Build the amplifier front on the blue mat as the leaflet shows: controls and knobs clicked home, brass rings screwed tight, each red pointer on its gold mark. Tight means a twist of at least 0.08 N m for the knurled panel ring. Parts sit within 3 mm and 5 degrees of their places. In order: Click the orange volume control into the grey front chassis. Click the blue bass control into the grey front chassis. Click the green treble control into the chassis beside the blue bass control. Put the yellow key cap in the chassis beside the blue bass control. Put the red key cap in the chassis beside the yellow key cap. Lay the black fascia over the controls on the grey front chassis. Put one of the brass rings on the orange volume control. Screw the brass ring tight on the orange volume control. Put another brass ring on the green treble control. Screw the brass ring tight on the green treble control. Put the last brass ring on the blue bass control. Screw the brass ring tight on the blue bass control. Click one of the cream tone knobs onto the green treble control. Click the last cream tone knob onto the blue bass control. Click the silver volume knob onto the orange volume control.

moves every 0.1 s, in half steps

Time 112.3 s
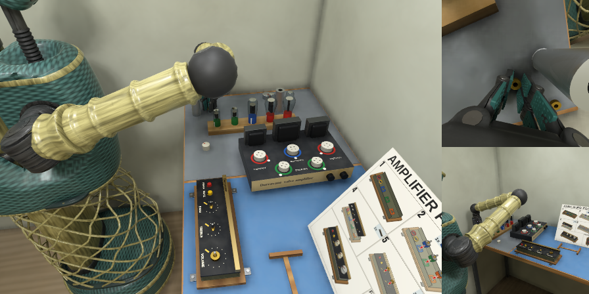C540 R480665517500600500415500552018e492574402

R500440497e490472490
R500430497e488468486
R504428493e487468482
R507426487e485468478
R508428483e485470475
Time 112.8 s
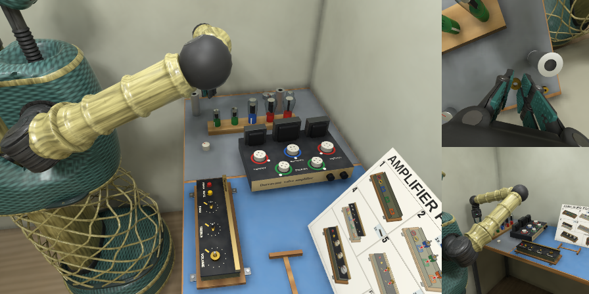C540 R481646515500600500415500552018e488565397

R508426480e485470472
R509426473e484470465
R509428459500498500500e482472455
R507438435500486500500e484484432
R506450412500474500500e485496408
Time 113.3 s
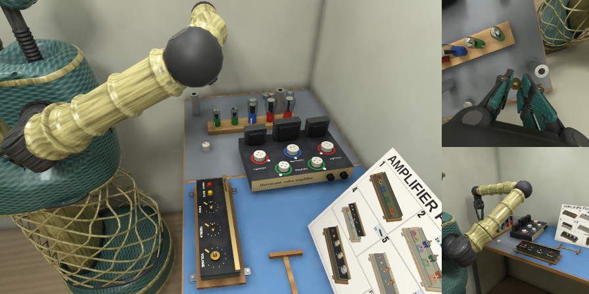C540 R483627505500600500413500549018e484558384

R507468391499462501500e485512391
R504486380497454500500e483528382
R501502374497448500500e480540376
R500512373499442501500e477550376
R500516373499436501500e470554375
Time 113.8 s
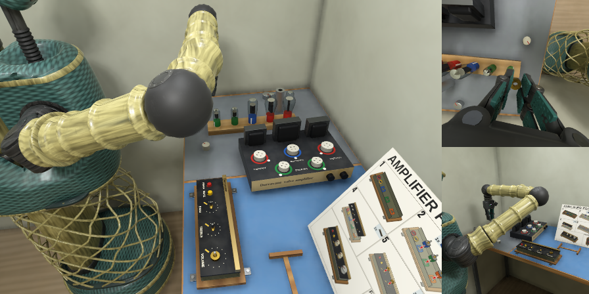C540 R484623472500600501400500506018e478566351

R500518373497434500500e462556378
R500518376499432499500e453558384
R500518376499430501500e446560385
R500520373499428501500e437558390
R500520373497426500500e430558394
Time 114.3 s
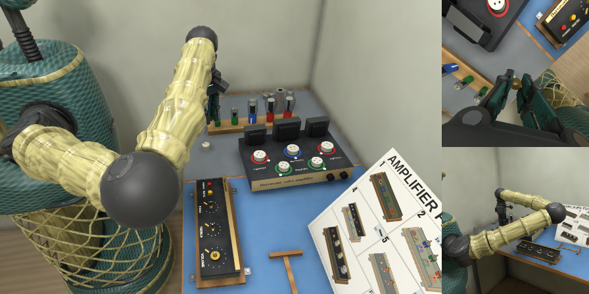C540 R484628437500600501418501443018e464582318

R498518374499428499500e421558400
R500518376499428499500e414558404
R498518374497430500500e409552413
R498518374499434501500e402548420
R500520376499436501500e398550425
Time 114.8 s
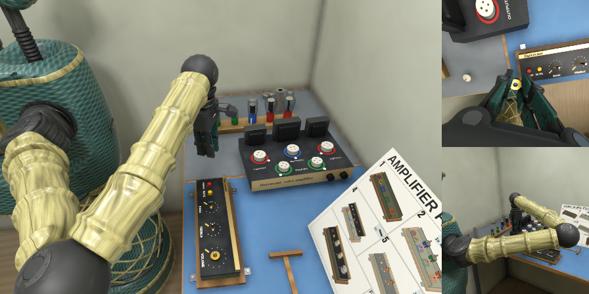C540 R484633402500600501470501404018e439597292

R498518374497440500500e398550433
R500520376499446499500
R501522380499452499500
R500526392497460500500
R501528407497470500500
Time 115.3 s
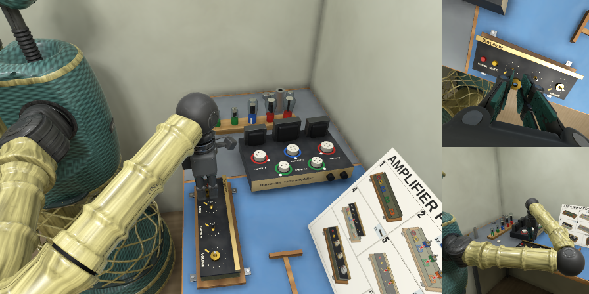C540 R484639369500600501519501402018e411609277

R500530428497484500500
R499530446499492501500
R499526472
R501520490499500499500
R500512500
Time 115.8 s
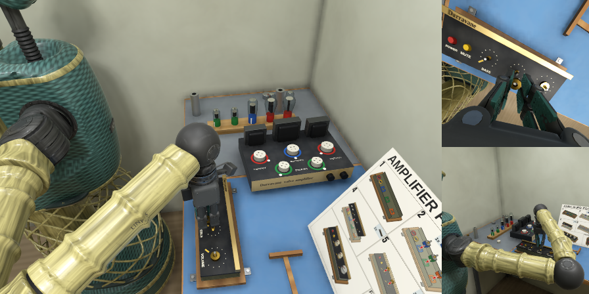C540 R484646356500600500527500404018e400613273

hold
hold
hold
hold
R506506503
R513512504
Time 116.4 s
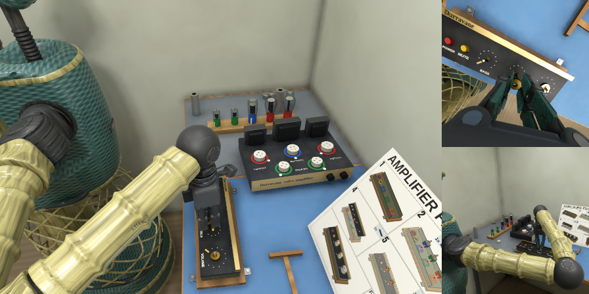C540 R485648356500600500527500404018e400613273

R513516504
R509520505
R503522503
R501522501
R500518500
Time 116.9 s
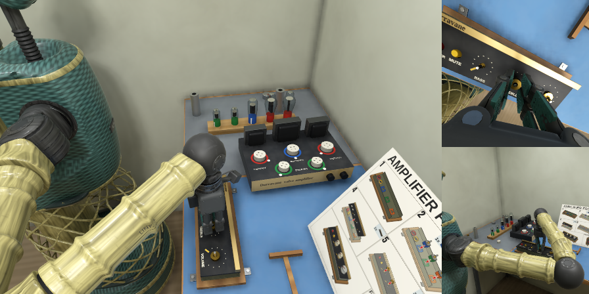C540 R487653357500600500527500404018e401613274

R499514501
R499508501
hold
hold
R499502501500542500500
R499502501500586500500
